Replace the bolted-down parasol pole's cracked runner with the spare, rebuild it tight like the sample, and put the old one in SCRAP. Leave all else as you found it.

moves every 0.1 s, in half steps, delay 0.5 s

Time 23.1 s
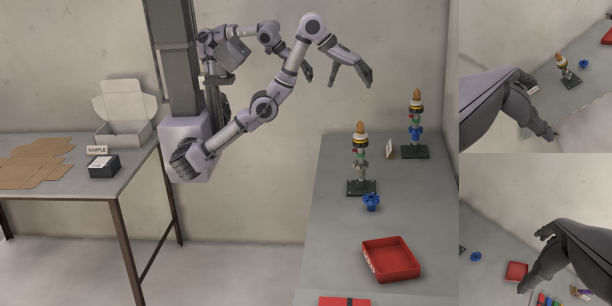C526 R578644643500600500597500477096t515488623i526605624m505606625r484606622l460602603e510661658 L549681772500600500403500523096t515512623i526395624m505394625r484394622l460398603e460641824

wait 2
Lr501511501l500502501
Lr504542494l505524507
Lr505563467l511553495
Lr504552447l512561468
Lr501525456l508541453
Lr500505477l502512464
Lr500501493l499499484
Lr500500495l500499494
R500496500 L500496500l500500496
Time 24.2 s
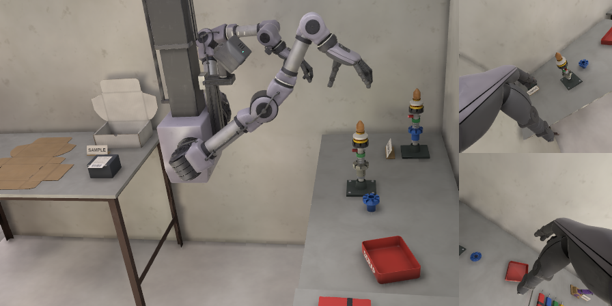C526 R578644643500600500597500477096t515488623i526605624m505606625r484606622l460602603e510661658 L549681772500600500403500523096t515512623i526395624m505394625r487435615l466423610e460641824

R500490500e500490500 L500490500e500490500
R500478500e502480500 L500478500e500478502
R500468500e504470499 L500468500e500466502
R500458500e500458500 L500460500e500460500
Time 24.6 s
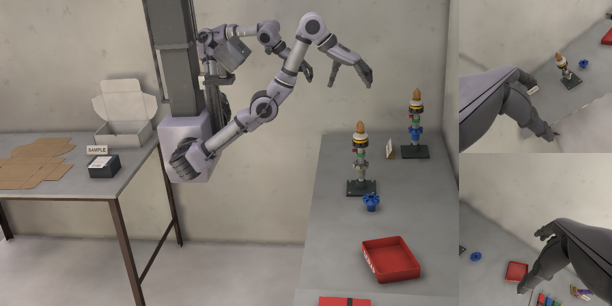C526 R578644643500600500597500477096t515488623i526605624m505606625r484606622l460602603e510661658 L549681772500600500403500523096t515512623i526395624m505394625r489461570l473462563e460641824

R500450500e492444501 L500452500e499454496
R500448500e490440501 L500448500e497454494
R500450500e492446501 L500450500e499454496
R502458500e498456500 L500456500e500458500
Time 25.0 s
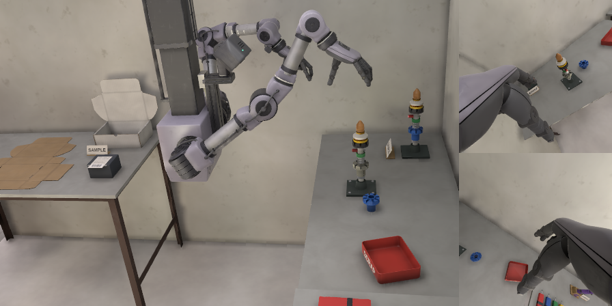C526 R578642643500600500597500477096t515488623i526605624m505606625r484606622l460602603e510659658 L549678772500600500403500523096t515512623i526395624m505394625r489460567l473462560e460639824

R500456500e500456500 L500458500e500458500
R500456500e500456500 L500458500e500458500
R500460500e504462499 L500460500e500458500
R500460500e502460500 L500460500e500458500
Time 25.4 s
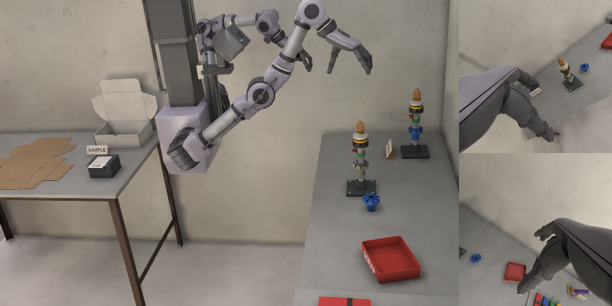C526 R578631643500600500597500477096t515488623i526605624m505606625r484606622l460602603e508647658 L549668772500600500403500523096t515512623i526395624m505394625r489460567l473462560e460629823

R500460500e502462500 L500462500e500460500
R500458500e500458500 L500458500e500458500
R502460500e500458500 L500458500e500458500
R500458500e500458500 L500458500e500458500
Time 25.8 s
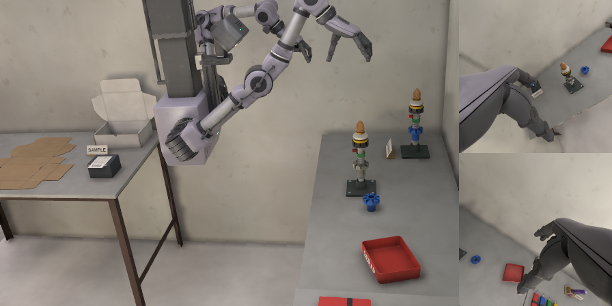C526 R578622643500600500597500477096t515488623i526605624m505606625r484606622l460602603e508637658 L549659772500600500403500523096t515512623i526395624m505394625r489460567l473462560e459620823

R500460500e502460500 L500460500e500460500
R500460500e502462500 L500460500e500460500
R500460500e502460500 L500460500e500460500
R500458500e500458500 L500460500e500460500
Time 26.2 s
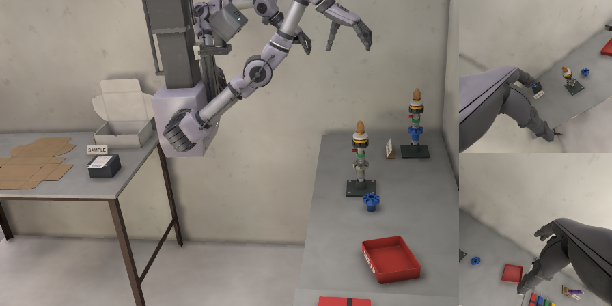C526 R578613643500600500597500477096t515488623i526605624m505606625r484606622l460602603e508629658 L549650772500600500403500523096t515512623i526395624m505394625r489460567l473462560e460611823

R500458500e500458500 L500458500e500458500
R500460500e504462499 L500460500e500458502
R500468500e512476498 L500468500e503462504
R500476500e514486498 L500476500e503470506
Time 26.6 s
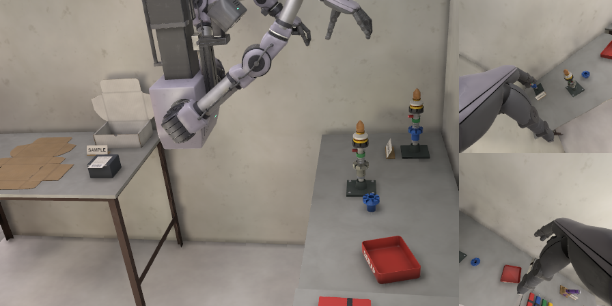C526 R578604643500600500597500477096t515488623i526605624m505606625r484606622l460602603e508620658 L549641772500600500403500523096t515512623i526395624m505394625r489460567l473462560e460602823

R500490500e508494499 L500488500e503484504
hold
R500500500
hold
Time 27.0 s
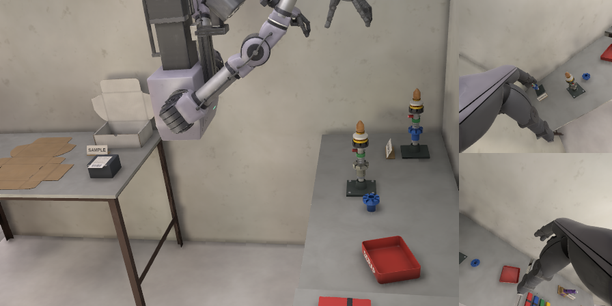C526 R578595643500600500597500477096t515488623i526605624m505606625r484606622l460602603e508611658 L549632772500600500403500523096t515512623i526395624m505394625r489460567l473462560e460594823

hold
hold
B498498496
B493494484
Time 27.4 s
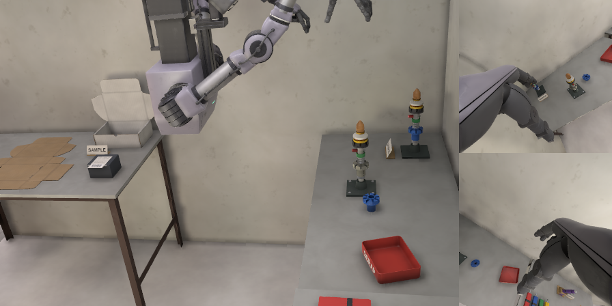C526 R578592643500600500597500477096t515488623i526605624m505606625r484606622l460602603e510610658 L549629772500600500403500523096t515512623i526395624m505394625r489460567l473462560e460589824

B487488469
B480482454
B474477443
B470474434
